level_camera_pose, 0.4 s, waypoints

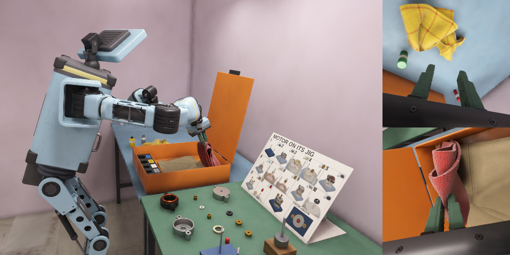R 91 454 1293, 39 91 15, -84 42 -33, 8. L -184 459 1656, 27 95 18, 58 -31 76, 39. Base. Camera 642, 1 28 96, 100 -5 0
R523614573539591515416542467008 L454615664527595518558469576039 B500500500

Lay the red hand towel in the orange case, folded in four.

R496637563537592514415540466004
